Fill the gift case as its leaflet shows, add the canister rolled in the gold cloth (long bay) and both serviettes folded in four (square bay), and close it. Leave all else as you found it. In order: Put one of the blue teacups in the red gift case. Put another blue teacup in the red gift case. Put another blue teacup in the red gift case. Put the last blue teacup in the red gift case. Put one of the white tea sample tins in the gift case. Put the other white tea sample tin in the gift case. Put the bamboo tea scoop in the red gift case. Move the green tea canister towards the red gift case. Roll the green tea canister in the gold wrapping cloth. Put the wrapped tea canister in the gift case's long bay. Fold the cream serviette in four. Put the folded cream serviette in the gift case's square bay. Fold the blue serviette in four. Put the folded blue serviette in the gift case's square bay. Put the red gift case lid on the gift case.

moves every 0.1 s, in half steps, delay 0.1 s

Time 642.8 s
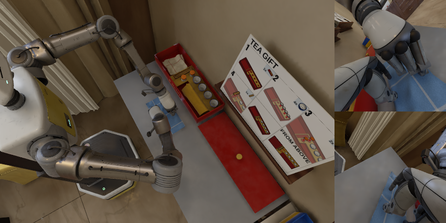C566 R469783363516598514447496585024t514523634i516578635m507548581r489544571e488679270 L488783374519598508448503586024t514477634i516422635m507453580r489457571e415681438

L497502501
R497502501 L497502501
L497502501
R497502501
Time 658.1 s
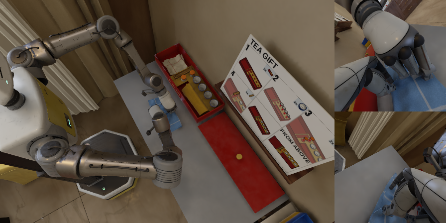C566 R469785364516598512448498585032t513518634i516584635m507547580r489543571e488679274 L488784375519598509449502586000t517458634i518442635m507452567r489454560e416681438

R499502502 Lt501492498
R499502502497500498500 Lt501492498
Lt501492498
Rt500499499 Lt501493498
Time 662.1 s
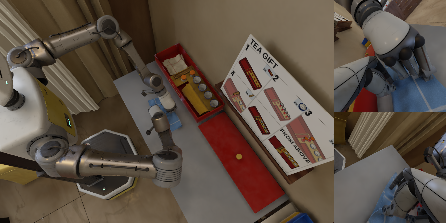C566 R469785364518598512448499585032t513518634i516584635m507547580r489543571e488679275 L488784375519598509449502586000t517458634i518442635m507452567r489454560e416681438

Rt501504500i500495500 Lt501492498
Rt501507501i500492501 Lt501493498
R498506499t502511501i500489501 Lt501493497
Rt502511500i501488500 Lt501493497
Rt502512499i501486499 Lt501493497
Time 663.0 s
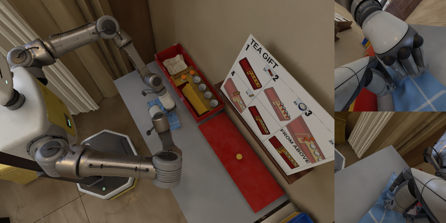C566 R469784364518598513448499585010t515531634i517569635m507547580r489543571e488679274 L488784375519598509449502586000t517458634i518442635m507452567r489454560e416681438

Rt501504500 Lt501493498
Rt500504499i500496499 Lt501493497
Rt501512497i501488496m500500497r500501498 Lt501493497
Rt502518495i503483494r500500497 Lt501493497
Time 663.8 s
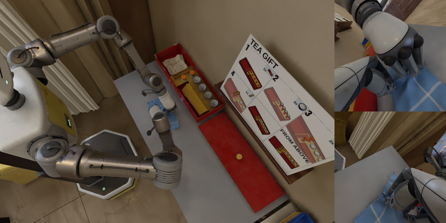C566 R469785364517598513447498585000t517539633i518557633m507547575r489544567e488679274 L488784375519598509449502586000t517457634i518442635m507452567r489454560e416681438

Rt500501500i500500501m500500497r500500497 Lt501493498
Rt499500500m500500497r500501497 Lt501493497
Ri500501500m500501497 Lt501493497
Ri500501500m500500499r500501500 Lt501493497
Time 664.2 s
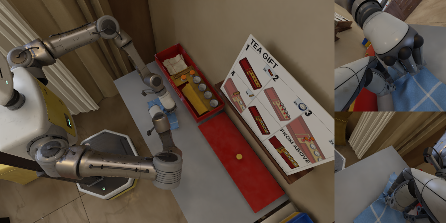C566 R469785364517598513447498585000t517539633i518557634m507547572r489544563e488679273 L488784375519598509449502586000t517458634i518442635m507452567r489454560e416681438

Rt499499501i499502501m500500502r500500502 Lt501492498
Ri499502501 Lt501492498
Rt499494501i499507501m500500502r500500503 Lt501492498
Rt497485501i498517501m500499505r500499504 Lt501492498
Rt497479501i499524501m500499506r500499506 Lt501493498
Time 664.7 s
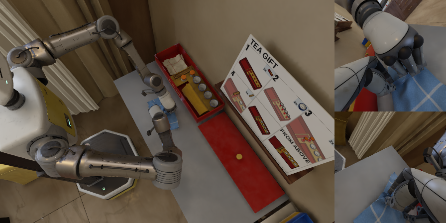C566 R469785364517598513447498585000t517538633i517561634m507548574r489544566e488679273 L488784375519598509449502586000t517457634i518442635m507452567r489454560e416681438

Rt496479501i499522501m499500506 Lt501493497
Rt497482501i500517500m499500502 Lt501493497
Rt498486500i500511499m500500501 Lt501493497
R498504499498502499500t498488500 Lt501492498
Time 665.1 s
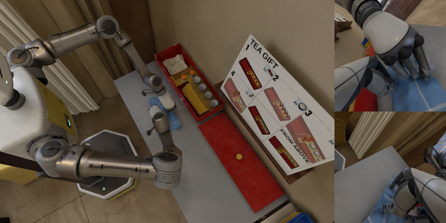C566 R469785364517598513447498585031t514520634i516586635m506547580r489543571e488679274 L488784375519598509449502586000t517458634i518442635m507452567r489454560e416681438

Rt499491500i500499500 Lt501492498
Rt500498500i500499501 Lt501492498
Rt501510500i500492501m500500499r500500499 Lt501492498
R498504499t502520498i501485499m500500497r500500497 Lt501493497
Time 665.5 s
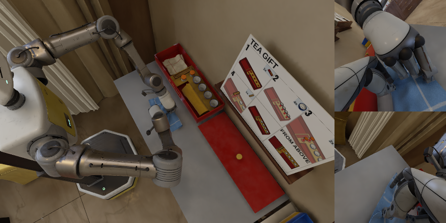C566 R469785364517598512448499585039t512513634i516589635m507547580r489544571e488679275 L488784375519598509449502586000t517457634i518442635m507452567r489454560e416681438

Rt502525496i502479497m500500496 Lt501493497
Rt501520497i502484497r500500497 Lt501493497
Rt500508499i501493499m500500497r500500497 Lt501492498
Rt499500501i500499501m500500497r500500497 Lt501492498
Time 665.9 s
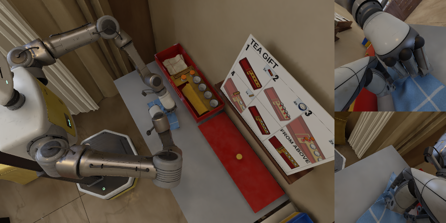C566 R469785364517598512448498585006t517537631i518570633m507547576r489544568e488679274 L488784375519598509449502586000t517458633i518442635m507452567r489454560e416681438

Rt498497502i499502502m500500497r500500497 Lt501492498
Rt499497502m500500497r500501497 Lt501492498
Rm500501498 Lt501492498
Rm500501500r500501500 Lt501493497
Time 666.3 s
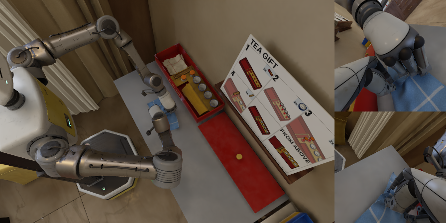C566 R469785364517598512448498585006t516536632i517570634m507547572r489544564e488679274 L488784375519598509449502586000t517457634i518442635m507452567r489454560e416681438

Rm500500502r500500502 Lt501493497
Ri499503501m500500503r500500503 Lt501493497
Rt499496502m500500503r500499503 Lt501492498
R497498501t499498501i499502500m500500503r500499503 Lt501492498
R498500499t500505499i501495499 Lt501492498
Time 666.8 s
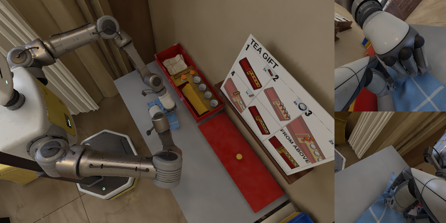C566 R469785364517598512448498585007t516536633i517571635m507547575r489544567e488679274 L488784375519598509449502586000t517458634i518442635m507452567r489454560e416681438

Rt501514496i502485496m500500499r500501499 Lt501492498
R497500496t501517495i502482495m500500497r500500497 Lt501492497
Rt500512496i501489496m500500497r500500497 Lt501493497
Rt499502500i500498500m500500497r500500497 Lt501493497
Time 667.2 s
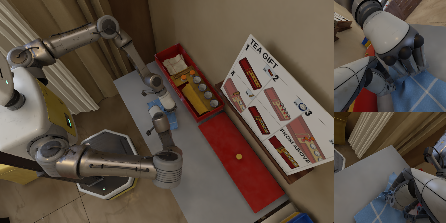C566 R469785364517598512448498585000t518545631i518561632m507547573r489544565e488679274 L488784375519598509449502586000t517457634i518442635m507452567r489454560e416681438

Rt499500500i500500501m500500497r500501497 Lt501492498
Rt499501500i500499500m500500497r500501497 Lt501492498
Rt499502500i500498500m500500497 Lt501492498
Rt499503500m500501498r500501498 Lt501492497
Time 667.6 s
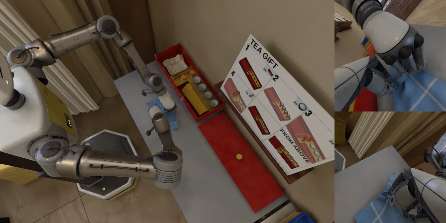C566 R469785364517598512448498585000t518544632i518562633m507547570r489545562e488679274 L488784375519598509449502586000t517457634i518442635m507452567r489454560e416681438

Rt499503499i500497499 Lt501493497
Rt500505499i501495499m500501499r499502499 Lt501493497
Rt500504499i501496499 Lt501492498
Rt500504499 Lt501492498
Rt500507498i501493498 Lt501492498
Rt500509497i501491497 Lt501492497
Rt501511496i502489496 Lt501492497
Rt501514495i502487495 Lt501492497
Rt501516494i502484494 Lt501492498
Rt501517493 Lt501492498
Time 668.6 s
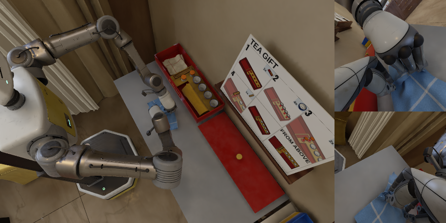C566 R469785364517598512448498585000t518545633i517561634m507548568r488547560e488679274 L488784375519598509449502586000t517457634i518442635m507452567r489454560e416681438

Rt501517493i503483493 Lt501492498
Rt501518493i503483493 Lt501493497
R497496501t501518493 L497494501t501493497
R497490501t501518493 L497490501t501493497
R497484501500502500500t501515494i503485494 L497484501500502500500t501492498
R497478501t500509497i501491497 L496480500t501492498
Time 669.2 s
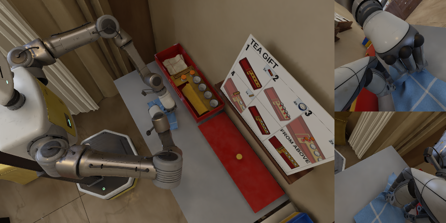C566 R469783364517598512448498586000t518545633i518561634m507548568r488547560e488677274 L488782375519598509449502586000t517458634i518442635m507452567r489454560e416679438

R497474501500502500500t500506498i501494498 L497478501500502500500t501492498
R496476500500502500500t500506498 L497476501500502500500t501492498
R497476501500502500500t500506498 L497476501499502502500t501492497
R497476501500502500500t500506498 L497478501499502502500t501493497
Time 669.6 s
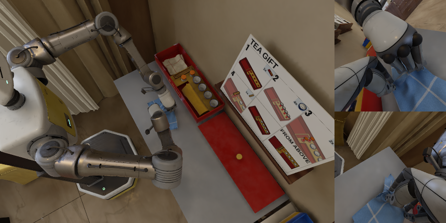C566 R469779364517598512450498586000t518545633i518562634m507548568r488547560e488674273 L488778375519598509450502587000t517457634i518442635m507452567r489454560e416676438

R497480501500502500500t500506498 L498482499500502500500t501493497
R497484501t500506498 L498486499t501492498
Rt500506498 Lt501492498
Rt500506498 L497496501t501492498
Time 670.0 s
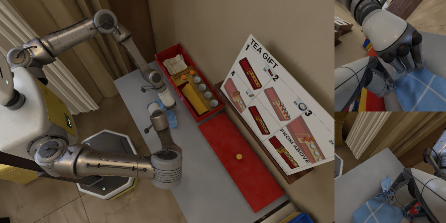C566 R469775364517598512450498587000t518545633i518562634m507548568r488547560e488670273 L488775374519598508451502587000t517458634i518442635m507452567r489454560e416672438

Rt500506498 Lt501492497
Rt500506498 Lt501492497
Rt500506498 Lt501493497
Rt500506498 Lt501492498
Rt500506498 Lt501492498
Rt500506498 Lt501492498
R497494501t500506498 L497494501t501492497
R497486501t500506498 L497486501t501493497
R498476499t500506498 L497476501t501493497
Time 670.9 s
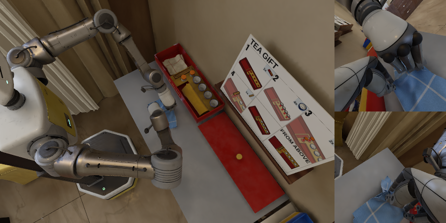C566 R469775364517598512450498587000t518545633i518562634m507548568r488547560e488669273 L488775374519598508451502587000t517457634i518442635m507452567r489454560e416671438

R498464499t500506498 L497466501500502500500t501492498
R497458501t500506498 L497460501t501492498
R496454503t500506498 L497456501t501492498
R499456502500502500500t500506498 L496456503499500497500t501492497
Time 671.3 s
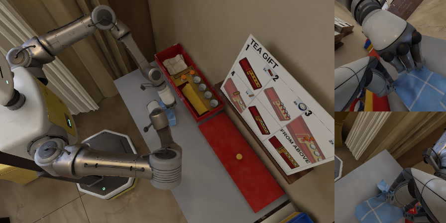C566 R469768364517598512450498587000t518545633i518562634m507548568r488547560e488663273 L488768374519598508452502588000t517457634i518442635m507452567r489454560e416665438

R497456501t500506498 L496454503t501492497
R497454501501500498500t500506498 L497454501t501493497
R497452501t500506498 L497454501t501492498
R497454501t500506498 L498454503t501492498
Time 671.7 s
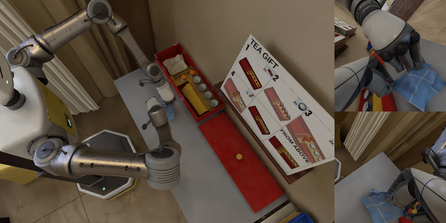C566 R469759364518598513451498587000t518545633i518562634m507548568r488547560e486654272 L488759375520598508452503588000t517458634i518442635m507452567r489454560e414657438

R495456504t500506498 L496454503501500498500t501492498
R497458505503500499500t500506498 L498456503t501492497
R499460506t500506498 L497460505t501493497
R498462508t500506498 L496464507501502498500t501493497
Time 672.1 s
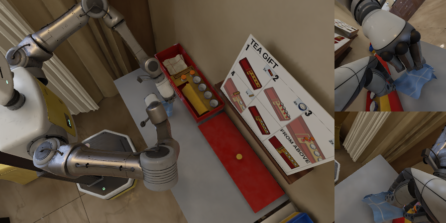C566 R469749364518597514451497587000t518545633i518562634m507548568r488547560e484646270 L488749375521597508452503588000t517457634i518442635m507452567r489454560e413649438

R497464514t500506498 L497464514t501492498
R497466521499500497500t500506498 L499466522499500497500t501492498
R498468529500500496500t500506498 L499468530t501492498
R498470536502500497500t500506498 L497472535501500498500t501492497
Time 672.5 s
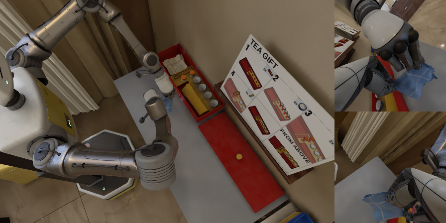C566 R469742367519597514451497587000t518545633i518561634m507548568r488547560e482640272 L488742378523597508452503588000t517457634i518442635m507452567r489454560e410643439

R498472540t500506498 L498472540t501492497
R496474539501500498500t500506498 L497474537501500498500t501492497
R497480533t500506498 L497480533t501492498
R499488522501500498500t500506498 L496488523501500498500t501492498
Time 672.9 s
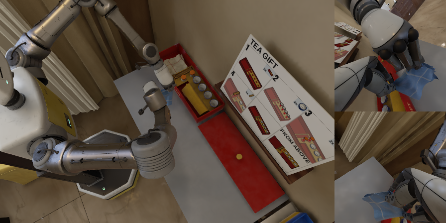C566 R469736375520597515451497587000t518545633i518561634m507548568r488547560e481635279 L489736386524597509452504588000t517458634i518442635m507452567r489454560e405639443

R497494510t500506498 L499494511t501492498
Rt500506498 Lt501493497
Rt500506498 Lt501493497
Rt500506498 Lt501493497
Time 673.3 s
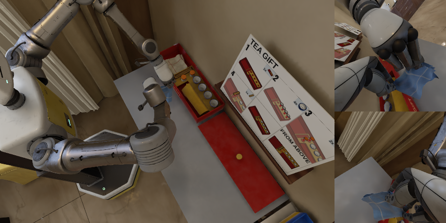C566 R469735378521597515451497587000t518545633i518561634m507548568r488547560e481634281 L489735389525596509452504588000t517457634i518442635m507452567r489454560e404638444

Rt500506498 Lt501492498
Rt500506498 Lt501492498
Rt500506498 Lt501492498
Rt500506498 Lt501492497 B503505500
Rt500506498 Lt501492497 B510516500
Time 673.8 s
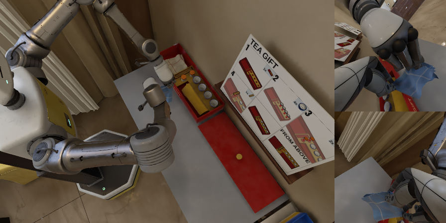C566 R469735378521597515451497587000t518545633i518561634m507548568r488547560e481634281 L489735389525596509452504588000t517457634i518442635m507452567r489454560e404638444

Rt500506498 Lt501492497 B518529500
Rt500506498 Lt501492498 B525539500
Rt500506498 Lt501492498 B528544500
Rt500506498 Lt501492498 B528544500
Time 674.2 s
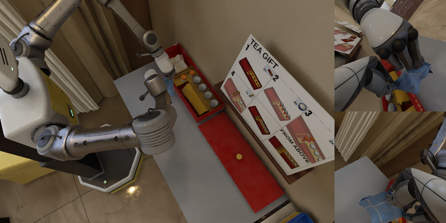C566 R470735394521597515451497587000t518545633i518561634m507548568r488547560e482634295 L490735405525596509452504588000t517457634i518442635m507452567r489454560e404638457

Rt500506498 Lt501493497 B524537500
Rt500506498 Lt501493497 B517526499
Rt500506498 Lt501493497 B508513500
Rt500506498 Lt501492498
